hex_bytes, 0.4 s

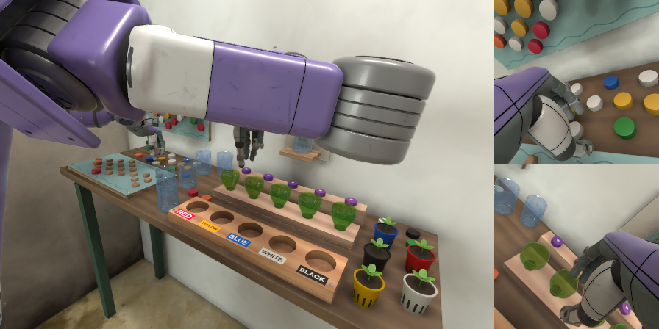R 5 223 616, 0 100 0, 33 0 94, 41, tips 15 19 124, 24 75 125, 6 75 125, -10 40 66. L -328 327 914, 8 99 11, -6 11 -99, 37, tips 15 -21 125, 24 -73 125, 7 -73 125, -10 -40 66. Base. Camera 1189, 1 36 93, 100 -4 0

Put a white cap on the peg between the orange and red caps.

800800800800800800934800800800800800800800800800800800800BEB6739138A886B8179D5800800800800800800800800800800800800800800800
